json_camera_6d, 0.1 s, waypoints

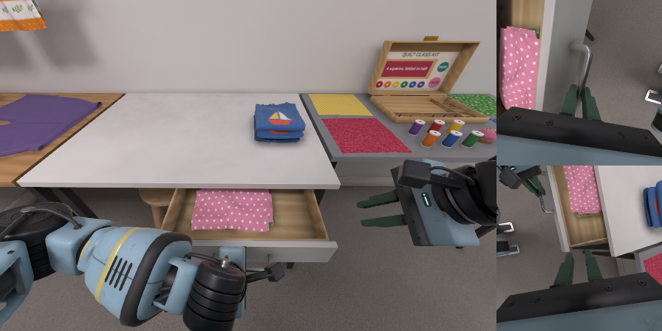R 220 88 347, -34 37 86, 1 -92 40, 22. L -17 249 454, 13 34 93, -1 94 -34, 12. Base. Head 0 42. Camera 1199, 0 -74 -67
{"right": {"position": [0.220, 0.088, 0.347], "rotation": [-0.942, -0.140, -0.306, 0.007, -0.917, 0.398], "gripper": 0.022}, "left": {"position": [-0.017, 0.249, 0.454], "rotation": [0.991, -0.036, -0.130, -0.010, 0.939, -0.343], "gripper": 0.012}, "base": [0.000, 0.000, 0.000], "head": [0.000, 0.733]}

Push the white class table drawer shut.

{"right": {"position": [0.219, 0.088, 0.347], "rotation": [-0.942, -0.142, -0.305, 0.008, -0.915, 0.403], "gripper": 0.022}, "left": {"position": [-0.016, 0.241, 0.462], "rotation": [0.990, -0.024, -0.137, -0.018, 0.953, -0.303], "gripper": 0.009}, "base": [0.000, -0.001, 0.000], "head": [0.000, 0.732]}
